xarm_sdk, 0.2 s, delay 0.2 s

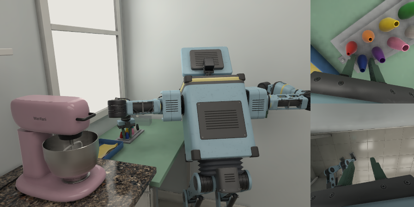R 262 -434 116, 0 0 -100, -25 -97 0, 42. L 208 523 32, 0 -1 -100, 36 -93 1, 34. Base. Camera -1231 402 609, 97 -5 -24, -6 -100 -3
right.set_servo_cartesian([261.6, -433.7, 116.2, 179.7, 0.2, -14.4])
right.set_gripper_position(327)
left.set_servo_cartesian([208.5, 523.0, 32.4, 179.2, 0.0, 20.9])
left.set_gripper_position(263)
base.move(0.0, 0.0, 0.0)

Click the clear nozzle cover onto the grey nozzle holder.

right.set_servo_cartesian([261.7, -433.7, 116.2, 179.7, 0.2, -14.4])
left.set_servo_cartesian([208.5, 523.0, 47.5, 179.2, 0.0, 20.9])
